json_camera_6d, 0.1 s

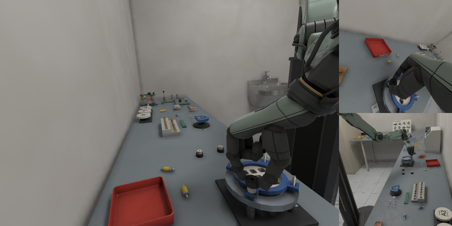R 163 124 315, 9 96 26, -67 -13 73, 10, tips 19 35 148, 21 75 150, 8 53 80, -14 49 71. Camera 317, -8 -96 -25
{"arm": {"position": [0.163, 0.124, 0.315], "rotation": [-0.733, 0.239, -0.637, -0.674, -0.131, 0.727], "gripper": 0.010, "thumb": [0.019, 0.035, 0.148], "index": [0.021, 0.075, 0.150], "middle": [0.008, 0.053, 0.080], "ring": [-0.014, 0.049, 0.071]}}

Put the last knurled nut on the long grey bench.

{"arm": {"position": [0.162, 0.125, 0.315], "rotation": [-0.525, 0.258, -0.811, -0.847, -0.066, 0.527], "gripper": 0.000, "thumb": [0.021, 0.045, 0.146], "index": [0.023, 0.063, 0.147], "middle": [0.008, 0.053, 0.077], "ring": [-0.013, 0.050, 0.069]}}
